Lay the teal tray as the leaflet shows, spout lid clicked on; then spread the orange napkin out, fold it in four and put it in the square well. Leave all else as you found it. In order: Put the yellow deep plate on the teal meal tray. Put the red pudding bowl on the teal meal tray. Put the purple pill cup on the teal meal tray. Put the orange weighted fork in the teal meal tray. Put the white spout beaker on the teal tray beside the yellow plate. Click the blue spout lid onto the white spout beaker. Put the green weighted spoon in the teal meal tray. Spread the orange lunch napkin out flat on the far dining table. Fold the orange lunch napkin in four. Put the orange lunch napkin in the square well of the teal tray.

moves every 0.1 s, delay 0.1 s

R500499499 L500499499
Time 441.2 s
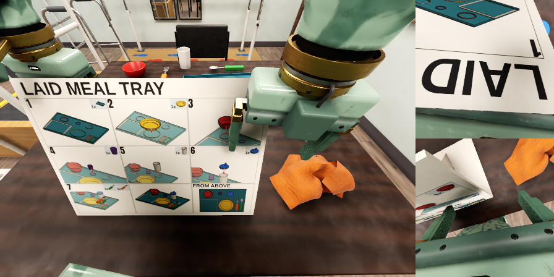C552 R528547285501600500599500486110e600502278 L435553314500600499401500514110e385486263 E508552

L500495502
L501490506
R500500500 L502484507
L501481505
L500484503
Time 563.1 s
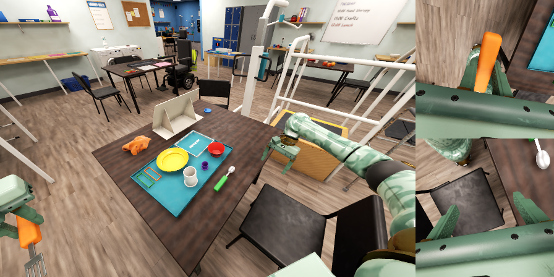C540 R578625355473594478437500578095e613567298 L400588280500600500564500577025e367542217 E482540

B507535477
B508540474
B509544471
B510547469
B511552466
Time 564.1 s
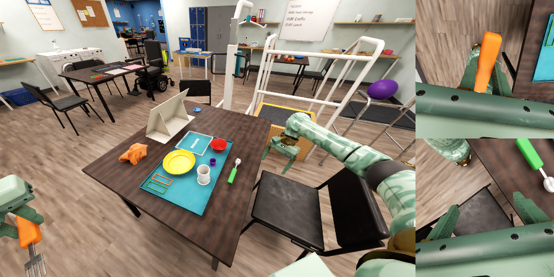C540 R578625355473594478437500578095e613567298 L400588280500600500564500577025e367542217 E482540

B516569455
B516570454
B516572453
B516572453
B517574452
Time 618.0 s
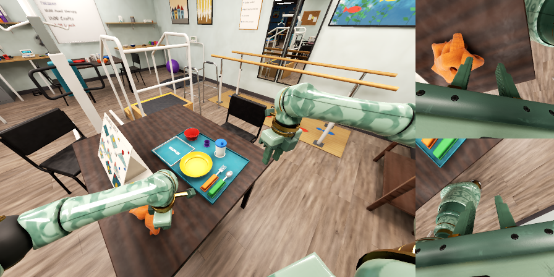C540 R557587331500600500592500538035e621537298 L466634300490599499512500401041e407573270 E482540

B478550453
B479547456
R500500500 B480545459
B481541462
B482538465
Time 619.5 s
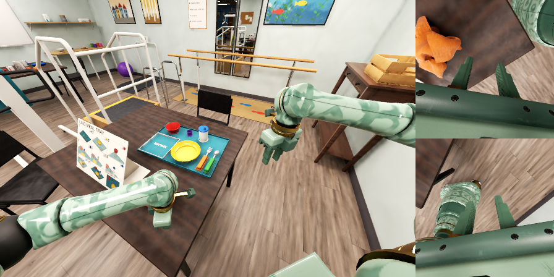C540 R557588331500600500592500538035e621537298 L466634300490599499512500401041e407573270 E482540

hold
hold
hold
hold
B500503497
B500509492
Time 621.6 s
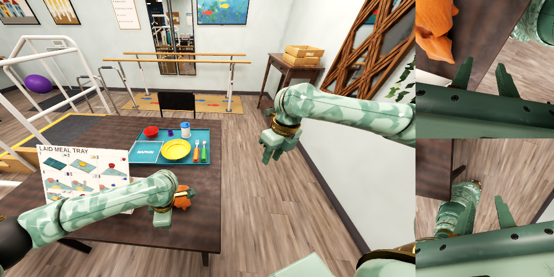C540 R557588331500600500592500538035e621537298 L466634300489599499512500401041e407573270 E482540

B501562447
B501559448
B500556452
B500551457
B500547460
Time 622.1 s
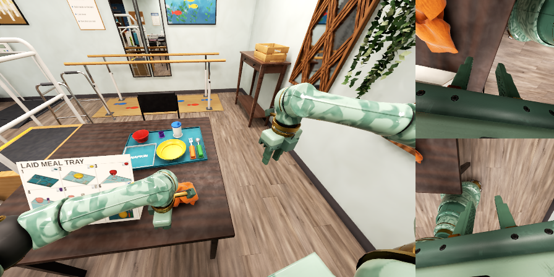C540 R557587331500600500592500538035e621537298 L466634300490599499512500401041e407573270 E482540

B500541465
B500534471
B500528476
B500521481
B499514488
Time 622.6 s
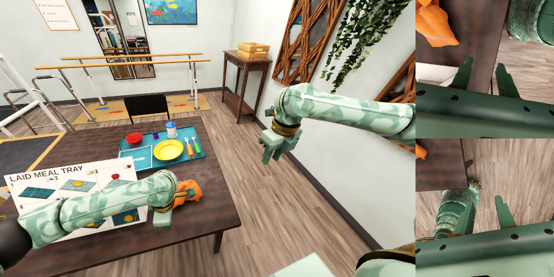C540 R557587331500600500592500538035e621537298 L467634300490599499512500401041e407573270 E482540

B499506495
hold
hold
hold
hold
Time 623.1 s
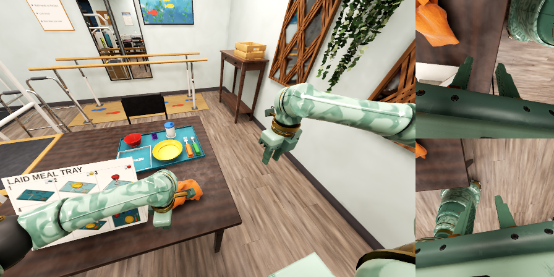C540 R557588331500600500592500538035e621537298 L466634300490599499512500401041e407573270 E482540

hold
hold
L499501502500486500500
L497502505500471500500
L496503506500463500500
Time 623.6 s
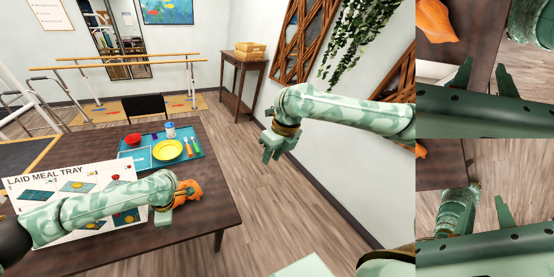C540 R557588331500600500592500538035e621537298 L466634301490599497531501405041e407573270 E482540

L497503506500463500500
L497502506500464500500
L498502506500464499500
L497502506501464500500
L497502506501464500500
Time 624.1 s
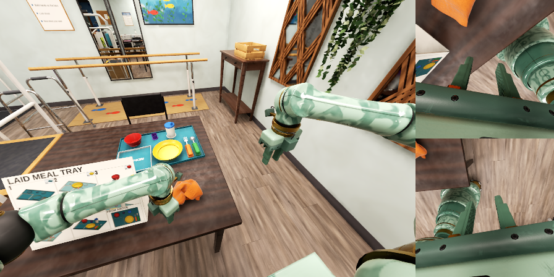C540 R557588331500600500592500538035e621537298 L464636304494599491583500444041e407571271 E482540

L497503506500464500500
L498503506500464499500
L498502507500464500500
L497502507500464500500
L497503507500464500500
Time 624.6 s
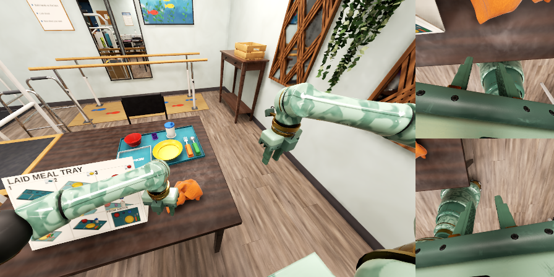C540 R557588331500600500592500538035e621537298 L463637308500599489600501506041e406570271 E482540

L497503507500464500500
L498502507500464500500e497503496
L498502507501464500500
L498503507501464500500
L497503507500464500500
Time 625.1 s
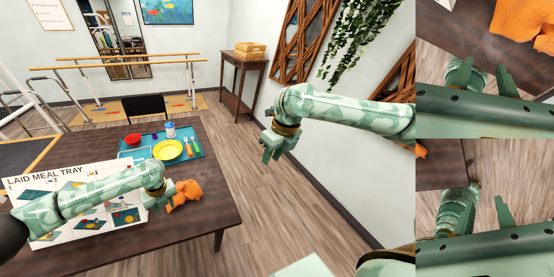C540 R557588331500600500592500538035e621537298 L462639311506599491580500560041e405571270 E482540

L497502507500464500500
L496502508500464500500
L497502508501465500500
L497503508501464500500
L497503507500464500500
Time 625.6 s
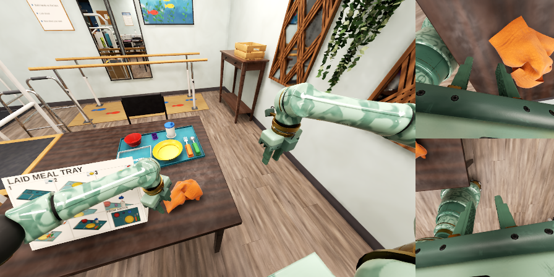C540 R557588331500600500592500538035e621537298 L460640316510599498521500598041e403571269 E482540

L496502507500464499500
L496502508500464500500
L496502508500464500500
L497502508500464500500
R498501499501499500500 L496503508500464500500
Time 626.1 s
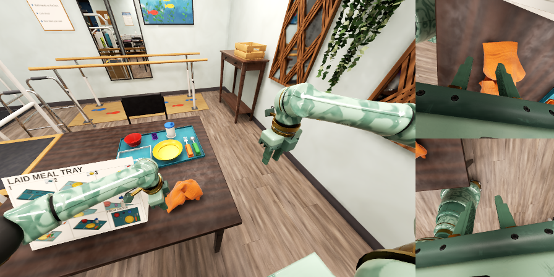C540 R557588331500600500592500538035e621537298 L458642320510599504457501590041e403571268 E482540

R489508499504497499500 L496503508501463500500
R478516498508493498503 L496503507501463500500
R466524497513489497500 L496502507500464500500
R458529496516487497500 L495502507500464500500
R455531496517486496500 L495502507500465500500
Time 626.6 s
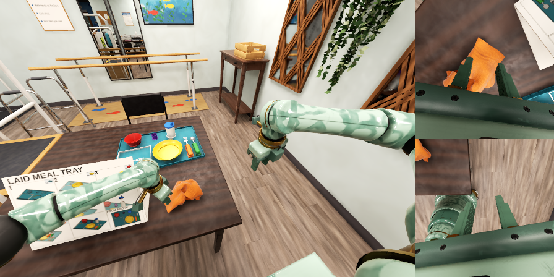C540 R544597330503598517586488550038e613541306 L456643324505599509411500545041e404571269 E482540

R454531495517486495500 L495503507500464500500
R454532495517486494500 L496503507500464500500
R454531495517487493503 L496502507501464500500
R454531495518487492500 L496502507501464500500
R453530495518487491504 L495502507500463500500
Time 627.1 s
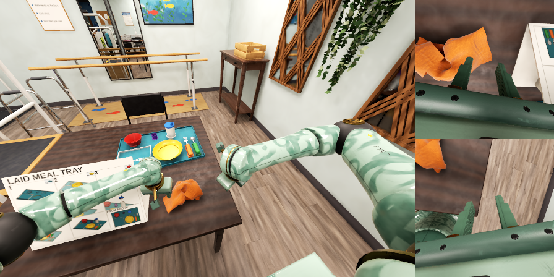C540 R520613328507588546569462561041e586554321 L454645328498599510402500482041e407572271 E482540

R454531495517487490500 L496503506500463500500
R454530495516488490500 L496502506500464500500
R455530494517489489500 L496502506500464500500
R454529494517489488503 L496502506501464500500
R454529494516490488500 L496503506501464500500
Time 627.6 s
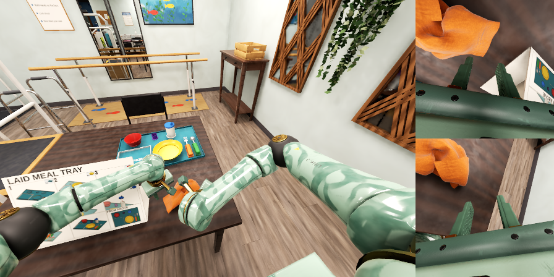C540 R496629326510569572547433558045e551569320 L452647332492599507433500426041e412572274 E482540

R456528495516491488500 L496503506500464500500
R462524495514492489500 L496502506500464500500
R470518496511494491500 L497502505500464500500
R483509497506496495500 L497502505501464500500
R494503499502498498500 L498502505501467500500
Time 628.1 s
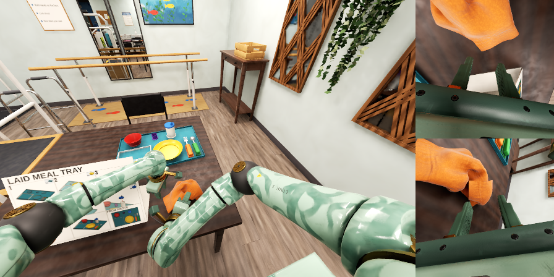C540 R479640323511550586528416546045e529579307 L450648335490599501492500400041e418573276 E482540

L498501504500478500500e506496505
L500500501e503496503
hold
L500500499
hold
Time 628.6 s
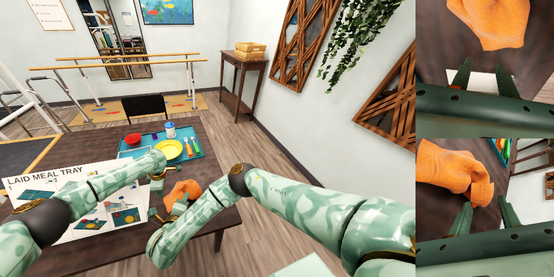C540 R479641324511550586527415546045e529579307 L449649336490599499511500401041e420572277 E482540

hold
hold
hold
R501500500
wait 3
R500509506 L502509499500501500500
